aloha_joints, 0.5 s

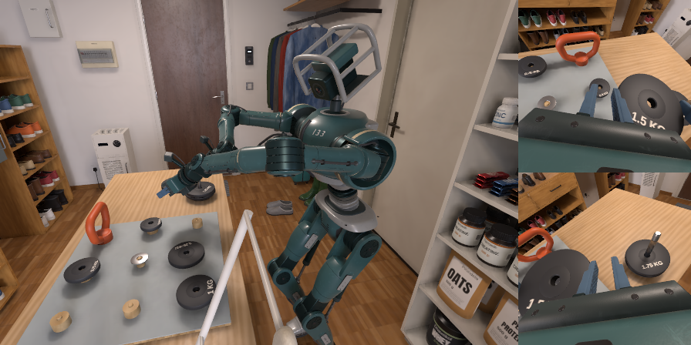R joints 97 27 -103 107 -133 107 118, 535 -180 190, 60 -54 -58, -66 -75 1, 25. L joints 107 16 -118 83 -114 25 53, 639 -40 196, 64 -49 -59, -62 -78 -1, 26. Torso joints 422. Base. Camera 561 809 632, -27 -87 -42, -95 30 -1
[1.862, 0.279, -2.057, 1.441, -1.990, 0.434, 0.927, 0.23, 1.698, 0.469, -1.799, 1.870, -2.327, 1.876, 2.052, 0.23, 0.422, 0.000, 0.000, 0.000]

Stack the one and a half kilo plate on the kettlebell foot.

[1.857, 0.271, -2.034, 1.463, -1.992, 0.408, 0.944, 0.27, 1.705, 0.455, -1.787, 1.881, -2.347, 1.847, 2.053, 0.27, 0.423, -0.021, -0.040, -0.095]
